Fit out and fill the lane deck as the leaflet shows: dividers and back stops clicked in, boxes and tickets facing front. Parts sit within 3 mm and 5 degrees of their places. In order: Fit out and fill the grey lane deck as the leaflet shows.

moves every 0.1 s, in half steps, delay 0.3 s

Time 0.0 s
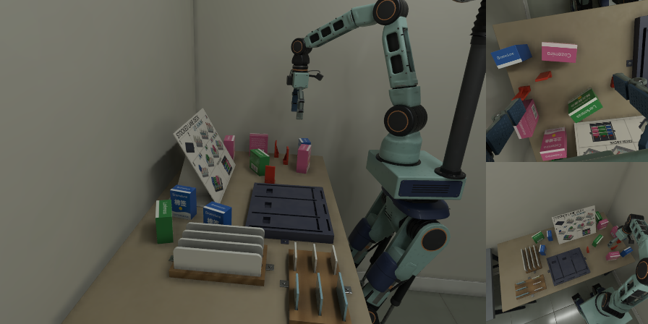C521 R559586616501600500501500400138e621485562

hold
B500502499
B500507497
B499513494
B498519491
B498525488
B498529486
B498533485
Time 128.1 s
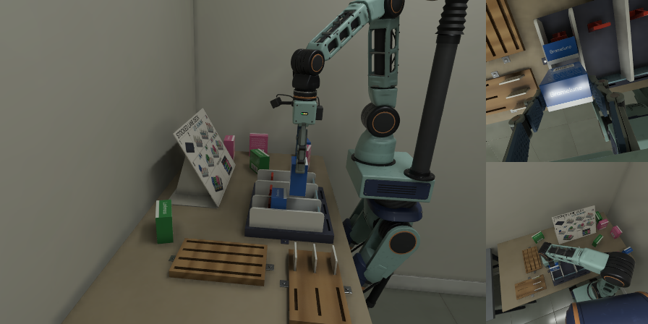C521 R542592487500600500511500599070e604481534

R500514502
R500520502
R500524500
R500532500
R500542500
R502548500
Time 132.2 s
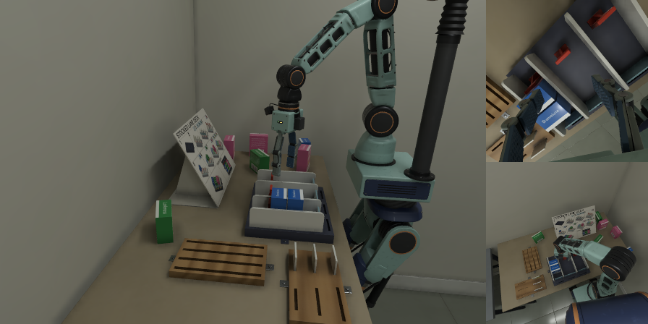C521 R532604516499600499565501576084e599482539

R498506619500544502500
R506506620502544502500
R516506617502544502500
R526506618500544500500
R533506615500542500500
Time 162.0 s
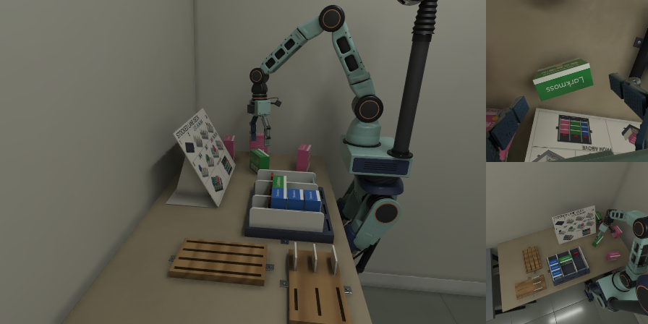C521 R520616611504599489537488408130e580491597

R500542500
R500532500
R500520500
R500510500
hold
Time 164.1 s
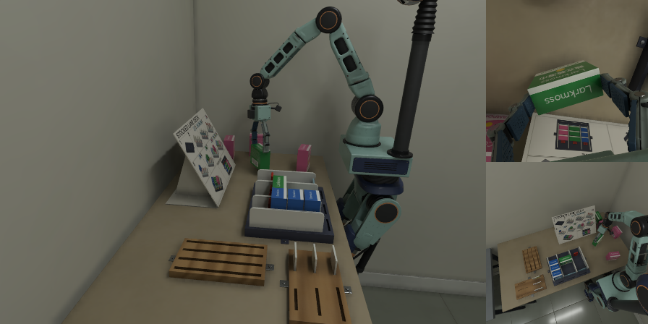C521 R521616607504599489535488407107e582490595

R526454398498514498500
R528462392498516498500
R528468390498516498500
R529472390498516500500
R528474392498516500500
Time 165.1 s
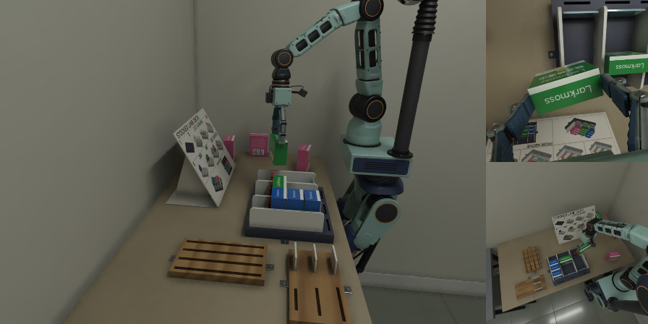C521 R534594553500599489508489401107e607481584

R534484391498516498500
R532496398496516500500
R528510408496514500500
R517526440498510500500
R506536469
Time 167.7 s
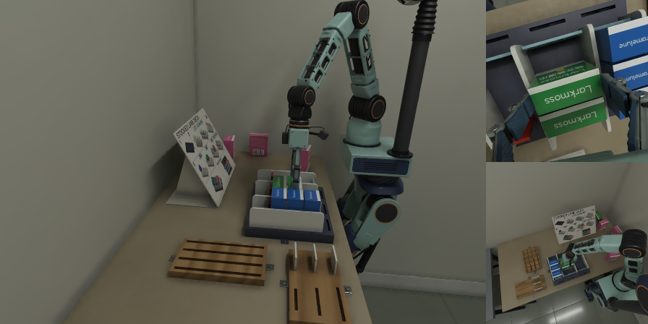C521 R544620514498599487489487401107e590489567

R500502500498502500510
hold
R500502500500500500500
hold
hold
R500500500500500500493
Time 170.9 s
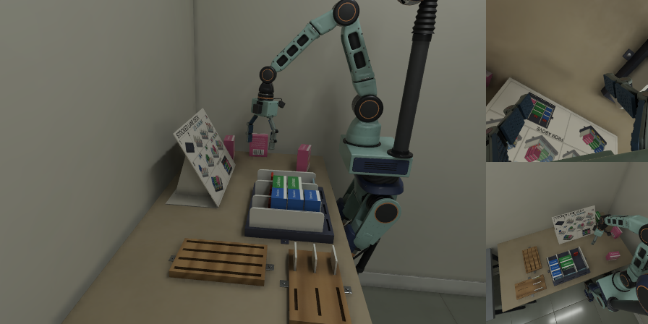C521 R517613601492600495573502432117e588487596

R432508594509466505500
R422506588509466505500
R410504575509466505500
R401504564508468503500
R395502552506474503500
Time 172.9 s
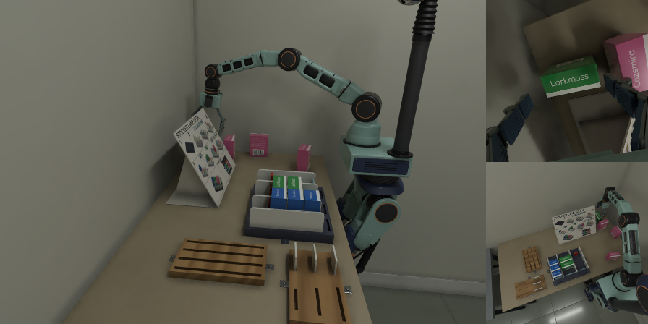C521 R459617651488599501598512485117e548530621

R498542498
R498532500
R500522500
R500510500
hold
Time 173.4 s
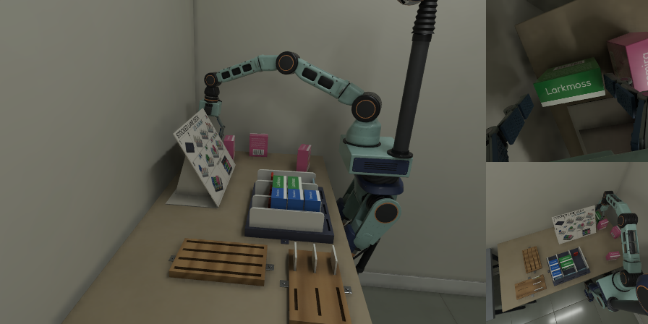C521 R458627651488599501598512485117e546534621

R500500500
R500500500500500500485
hold
hold
hold
hold
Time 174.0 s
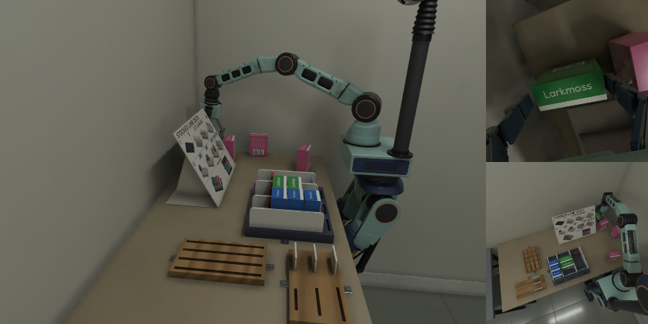C521 R458628651488599501598512485114e546534621

hold
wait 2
R500484500
R500464500
R504430498
R509408495
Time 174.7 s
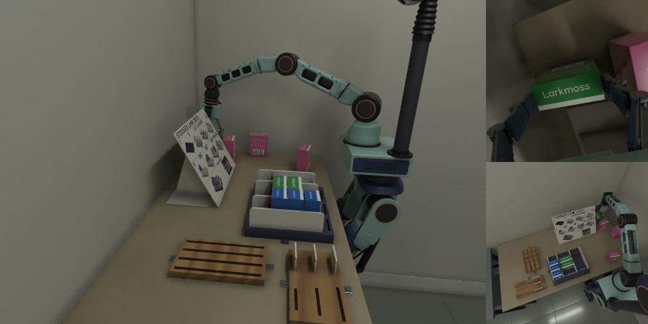C521 R458628651488599501598512485107e546534621

R513388494
R517382494500498498500
R523382491
R527384489
R537388486
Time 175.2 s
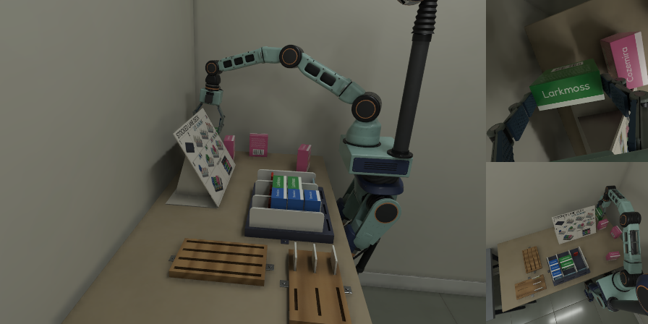C521 R460605650488599501598512485107e551523619

R550398482500498500500
R567430474500492500500
R580462462500486498500
R586486444500478496500
R588498427502470496500
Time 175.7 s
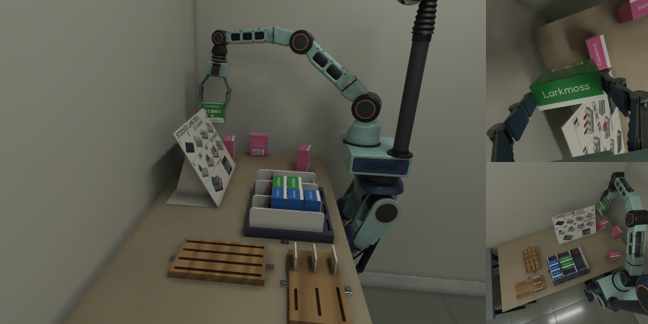C521 R471576646488599501598512487107e564506615

R581506414502466496500
R573506403500464496500
R567508398499464494500
R562508396500466496500
R558508397500466496500
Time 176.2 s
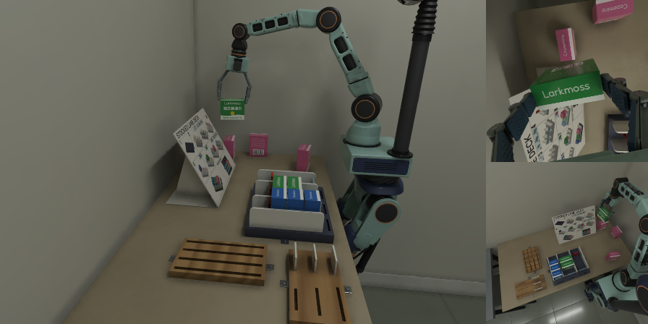C521 R493574628489599500599511512107e586489604

R558508393498464496500
R556508393498464498500
R554508393498466498500
R548508392498464498500
R537508389500464498500
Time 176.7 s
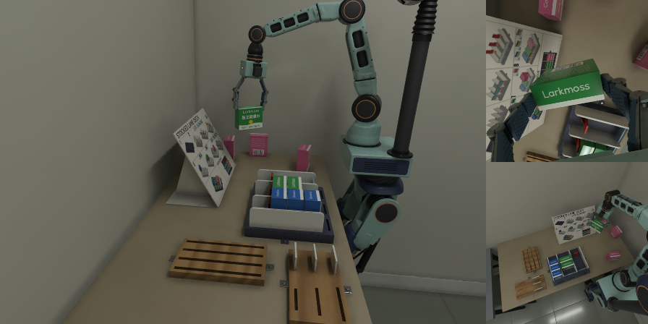C521 R510577599492600496589509544107e601483594

R531510386498464498500
R527508384498464498500
R531508384498466498500
R537508385498466500500
R543508388496466500500
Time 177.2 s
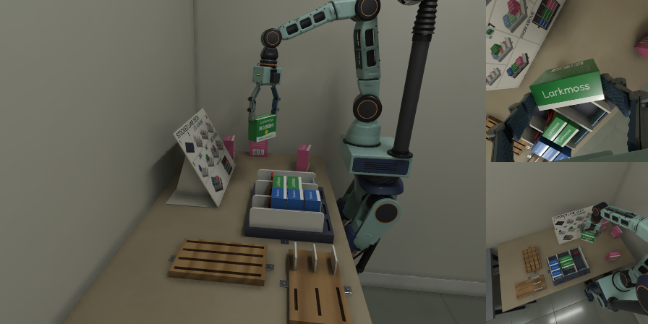C521 R521579569495600494570508571107e606481589

R550506392496468500500
R556508395496468500500
R562510396496468500500
R569516403496468500500
R574522413496470500500
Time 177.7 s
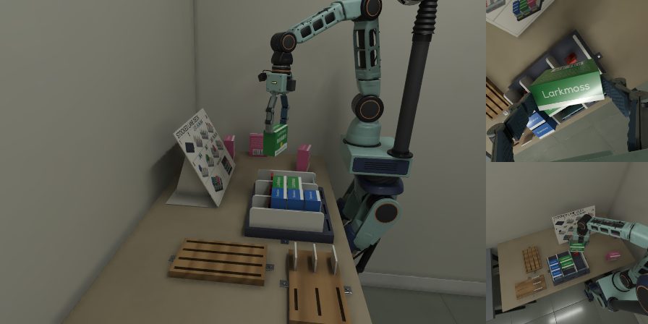C521 R532582538497600491544509589107e606482585

R575530431496472500500
R567536452496476500500
R547542474498484500500
R527542491
R512530499
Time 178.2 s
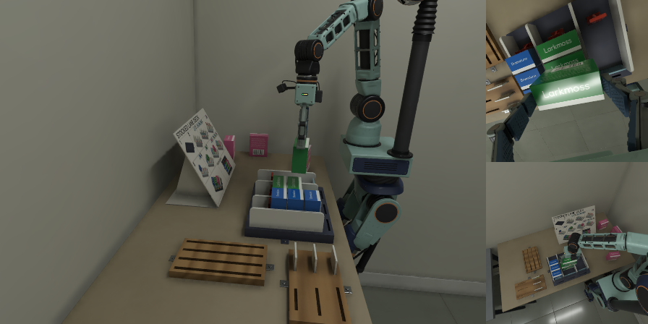C521 R552588515499599488517512598107e607482582

R502512500
R500502500500498500500
hold
hold
R498508502498502500500
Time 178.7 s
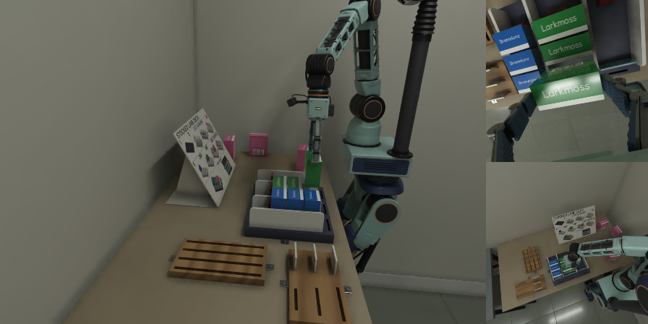C521 R557596513499599488512512599107e604482581

R498516504
R498522502
R500526500
R498538500
R494548501
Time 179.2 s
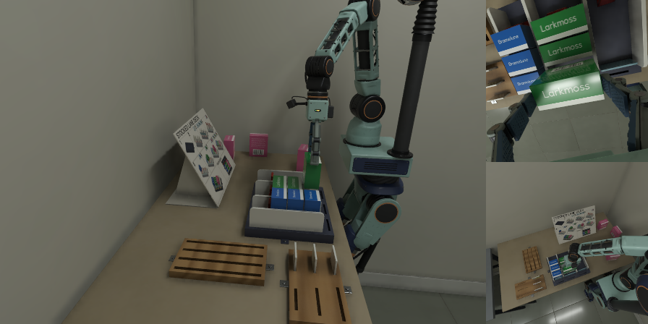C521 R557598513499599487512513598107e603482581

R494554501
R498554500
R500552500
R502546500
R500534502
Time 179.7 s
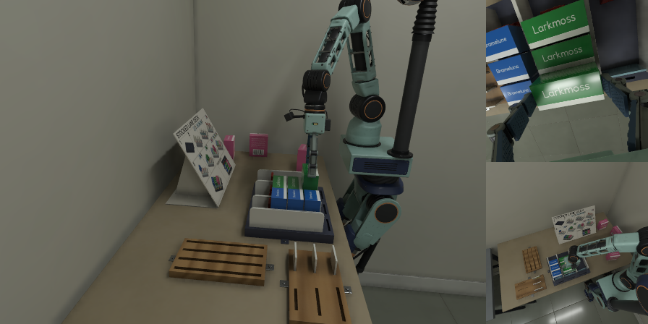C521 R556610513500599487512513598107e593486578

R500520500
R500512500
hold
hold
R500500500500500500500
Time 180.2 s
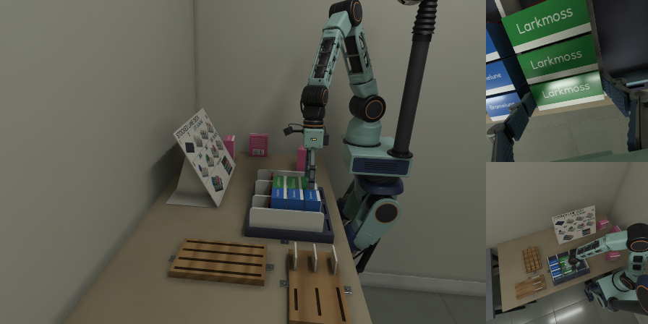C521 R556620513500599487512513598107e587488576

hold
hold
hold
R500500500500500500510
R500500500500500500503
hold
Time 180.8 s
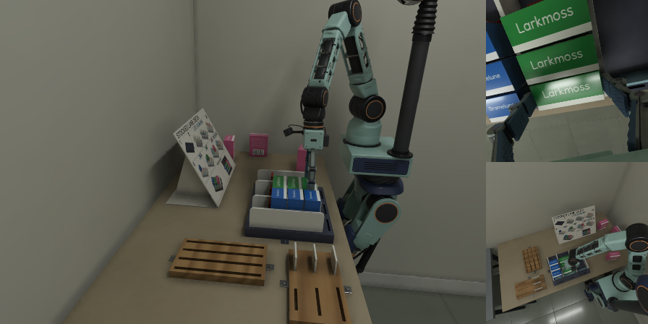C521 R556620513500599487512513598107e587488576

hold
hold
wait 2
R500488500
R500474502
R497458508500504500500
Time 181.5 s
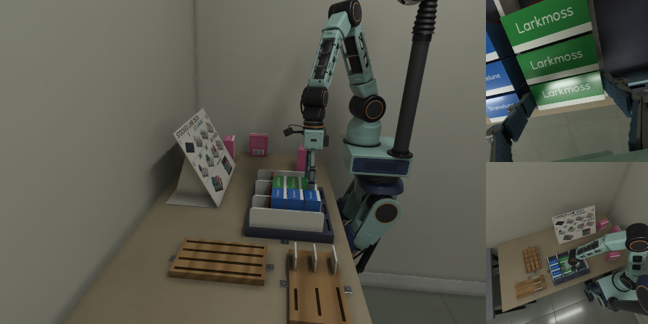C521 R556620513500599487512513598110e587488576

R492448519500512498500
R473450547500532496500
R457462580501552494500
R447478601503564492500
R444490605503568490500
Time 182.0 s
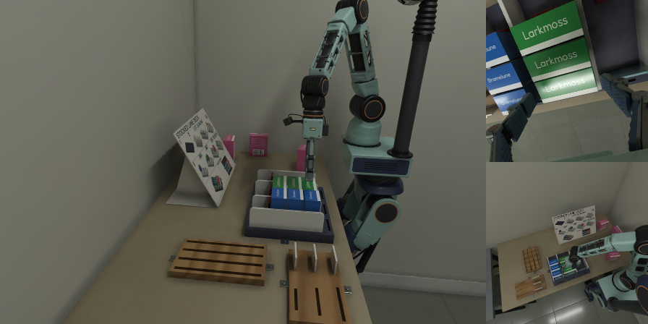C521 R553609518499599487523513596110e596484581

R444500607503570490500
R442504609503570492500
R444504609505570493500
R444506607505570493500
R442506607505572493500
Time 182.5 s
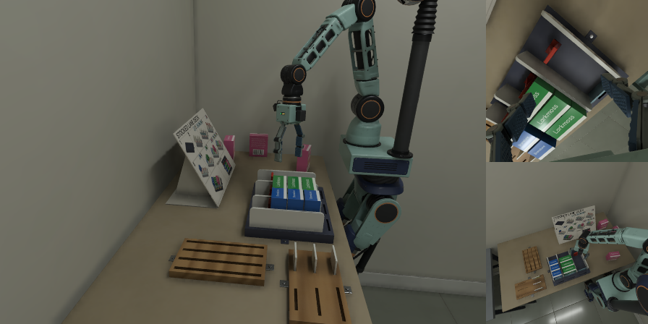C521 R538606547500599489578507563110e600483587

R442506609503572494500
R442506609504570496500
R444506607505568495500
R444506607505570495500
R442506609504572496500
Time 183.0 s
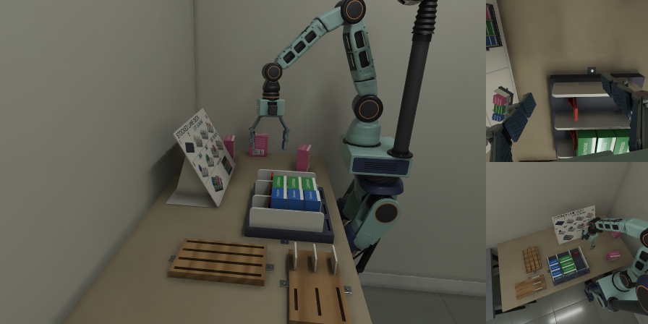C521 R523608576500600492600500500110e592485592

R442506609504570498500
R442506607504570498500
R444506607504570498500
R442506609504570498500
R442506609504570500500
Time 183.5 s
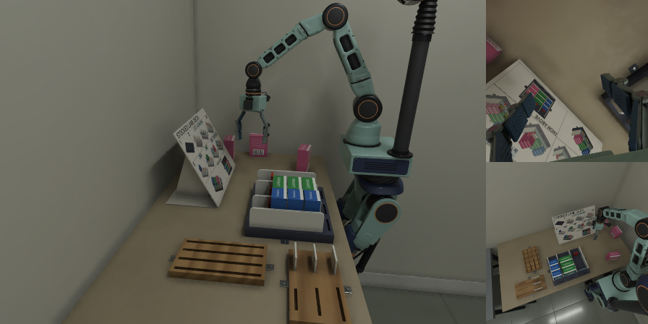C521 R508609606500600495578496438110e580491599

R442506607504570500500
R446504603504568500500
R451504594504562500500
R461504577504550500500
R472504554504536502500
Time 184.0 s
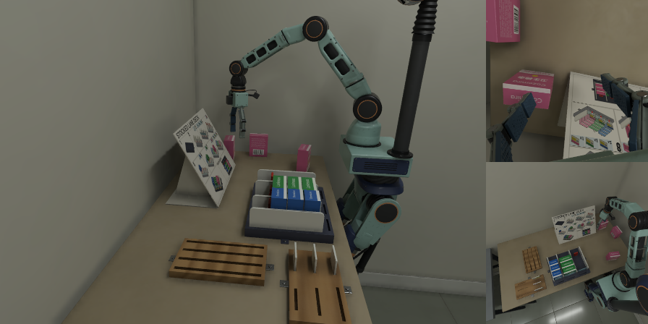C521 R492611635500600497524497403110e566502607

R483502530502520502500
R493500513502508502500
hold
hold
hold
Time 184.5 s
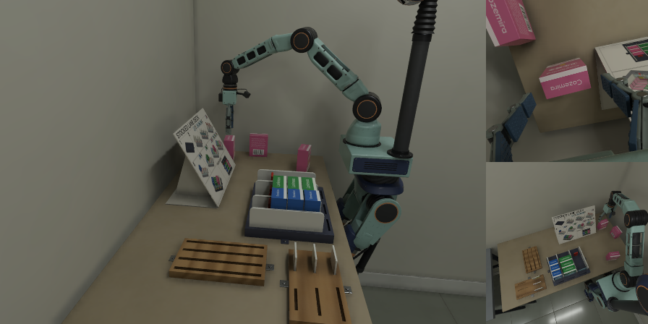C521 R486611648500600499494499400110e559510611

hold
R500508500
R500520500
R500534500
R500540500
R500538500
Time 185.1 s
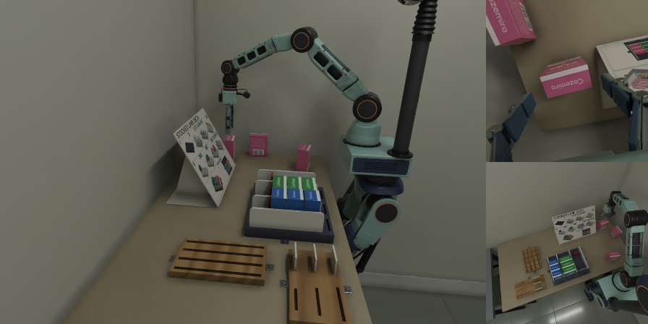C521 R486612648500600500494500400110e558510611

R502532500
R502520500
R500508500
R498502500
R500500500500500500473
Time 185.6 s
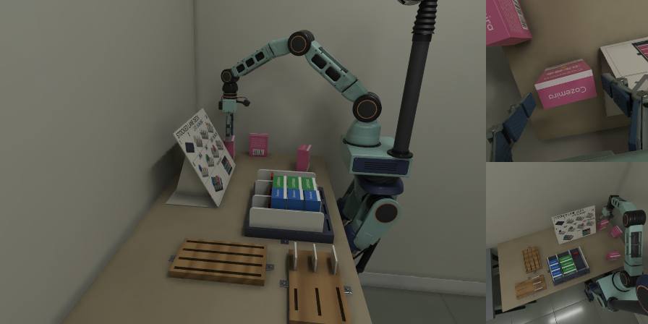C521 R486622648500600500494500400110e556513612

R500500500
hold
hold
hold
hold
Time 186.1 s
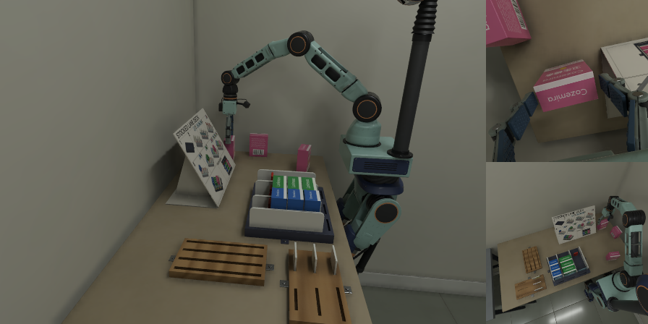C521 R486622648500600500494500400093e556513612

hold
hold
R500486500
R504468498
R521448492
R546440481
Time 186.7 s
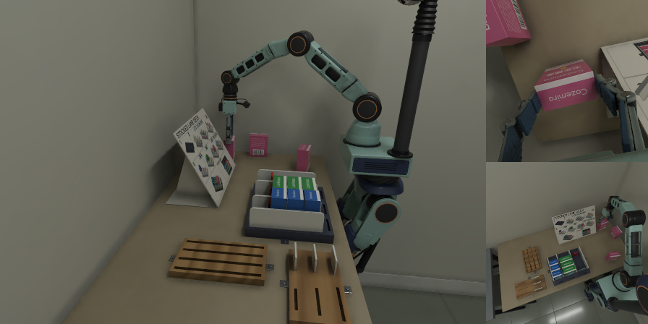C521 R486622648500600500494500400088e556513612

R574454465
R595474449
R590486429
R578484412500502498500
R563482398
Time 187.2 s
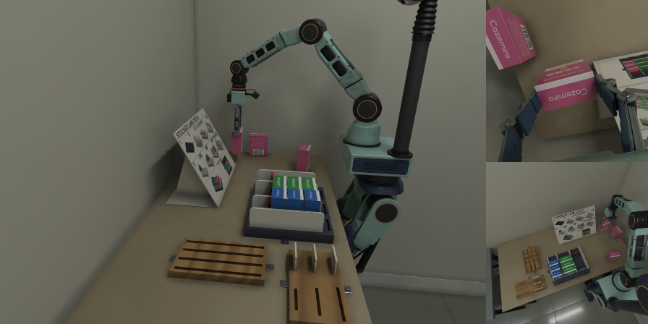C521 R501610641498600500494500400088e571498606

R550478392498502496500
R539476389
R533476387
R531476386500502498500
R531474386
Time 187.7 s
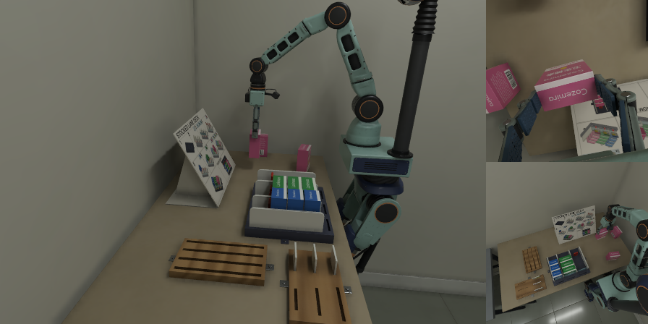C521 R517605614499600500492500400088e589487594

R531474386498502500500
R529474386
R531476386498502498500
R531476386
R529478386
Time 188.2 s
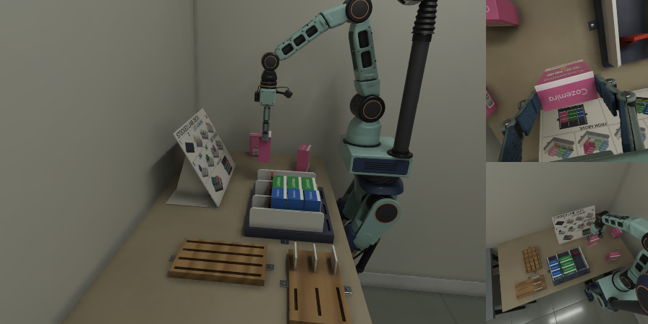C521 R525598583498600501491500400088e602482587

R529480388498502500500
R528486396
R526492408
R517506436498500498500
R508518463
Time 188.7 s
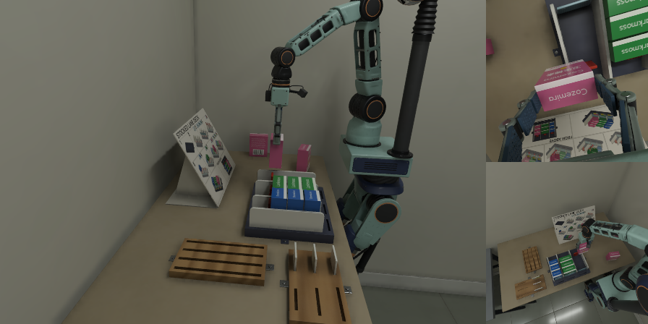C521 R534592553499600501489501401088e606482583

R502516484
R502508496
hold
hold
hold
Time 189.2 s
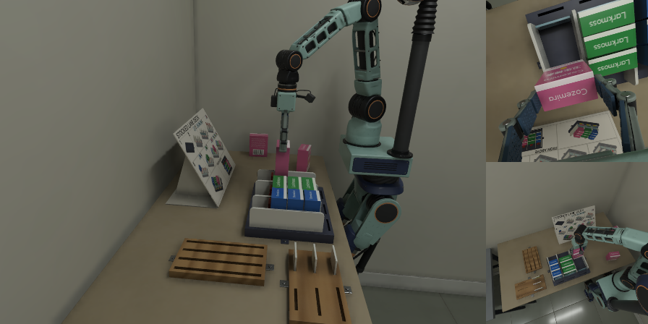C521 R536595543499600500489500401088e604482580

R498508502
R498514504500502500500
R500518504
R502522502
R500528500
R500536498
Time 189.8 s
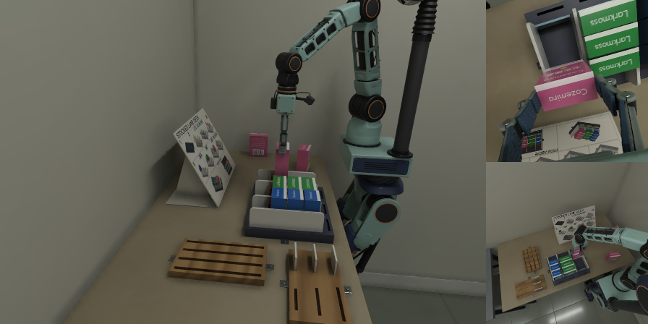C521 R536598543499600500488500401088e602483580

R500544500
R500546500
R496542500
R494536501
R496528500
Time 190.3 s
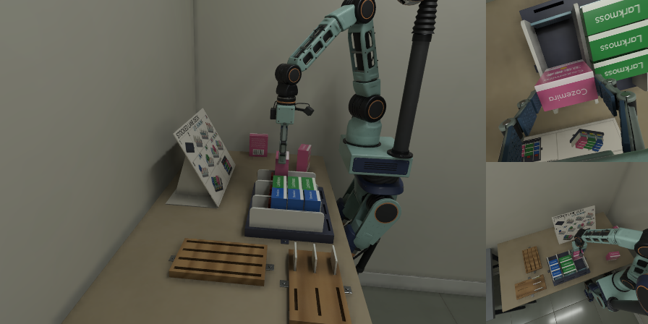C521 R536608543499600500488500401088e597484578

R498518500
R500510500
R500504500
hold
hold
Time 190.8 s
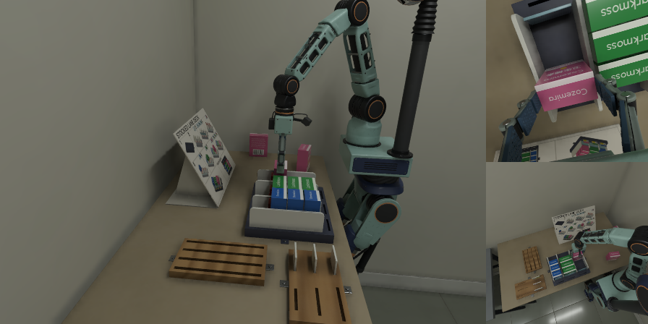C521 R535615543499600500488500401088e592486576

R500500500
hold
hold
hold
R500500500500500500510
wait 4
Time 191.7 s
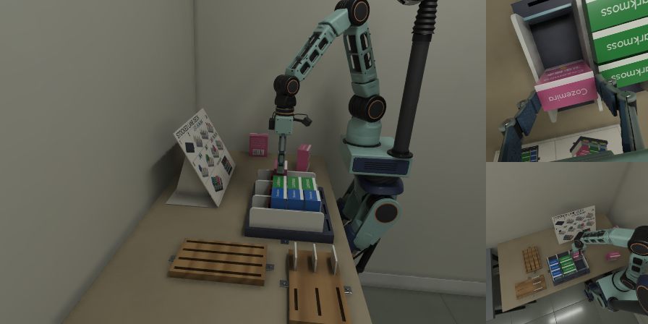C521 R535615543499600500488500401096e592486576

hold
R500488500
R500474500
R500460502
R499452508500496500500
R496452533500486500500
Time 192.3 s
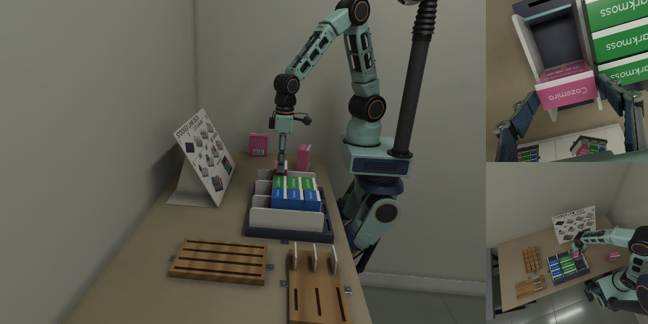C521 R535612543499600500488500401098e594485577

R493460565502474500503
R489480596502464500500
R485500614504456500506
R486510620504454500500
R486512622504452500500
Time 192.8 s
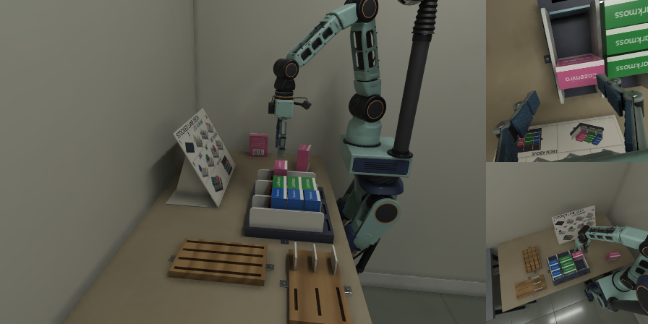C521 R534602556499600500506500400101e602482583

R486510622504452500500
R486512622506452497504
R484512623506452497500
R484512623506450499500
R486510624504450500500
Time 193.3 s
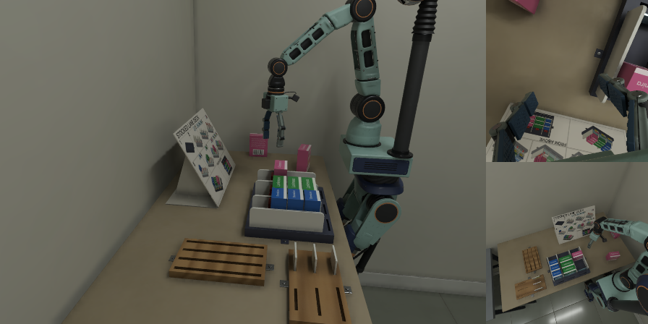C521 R530604589500600502549502413108e601483589

R486510622504452500500
R484512621506454499500
R484512623506452497503
R486512622506452497500
R486512620506452497500
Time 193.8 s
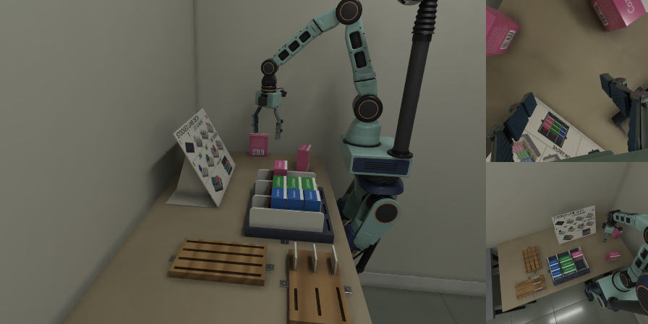C521 R526608623500600504582502443108e593485597

R488510618504454498500
R488508608504458498500
R490508586504466500500
R491506559504476500500
R494502533504486500500
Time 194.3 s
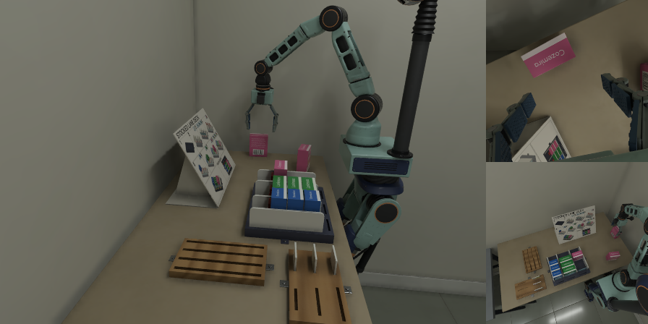C521 R523610655501600507599500484111e584492612

R498500514502494500500
hold
R500500500
hold
hold
